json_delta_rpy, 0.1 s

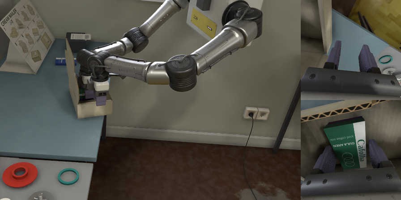R 592 -109 35, 0 0 -100, 6 100 0, 71. L 602 115 140, 0 0 -100, 7 100 0, 40. Base. Camera 956 1243 965, -38 -73 -57, -91 40 10

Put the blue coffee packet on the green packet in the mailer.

{"right": {"position": {"x": 0.1, "y": 0.1, "z": 17.9}}}
